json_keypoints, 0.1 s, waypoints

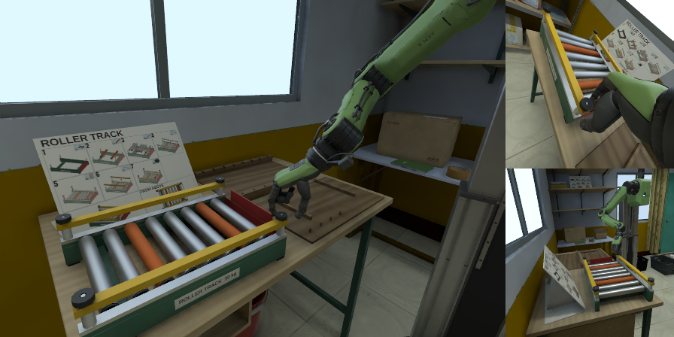R 309 -463 128, 1 -1 -100, 50 -86 1, 26, tips 15 20 124, 14 78 126, 7 44 74, -10 40 66. Base. Camera 820 -191 445, -75 -56 -34, -61 79 4
{"arm": {"points": [308.8, -462.0, 247.8, 298.0, -442.9, 127.6, 320.9, -482.4, 127.9], "thumb": [14.9, 20.1, 123.9], "index": [14.2, 77.8, 125.8], "middle": [6.6, 43.8, 73.7], "ring": [-9.8, 40.5, 65.7]}, "base": [0.0, 0.0, 0.000]}

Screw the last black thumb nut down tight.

{"arm": {"points": [302.1, -458.7, 246.8, 295.1, -446.3, 126.6, 310.3, -473.1, 126.9], "thumb": [15.0, 20.6, 124.0], "index": [14.7, 69.5, 125.3], "middle": [6.6, 43.8, 73.8], "ring": [-9.9, 40.5, 65.8]}, "base": [0.1, 0.0, 0.000]}
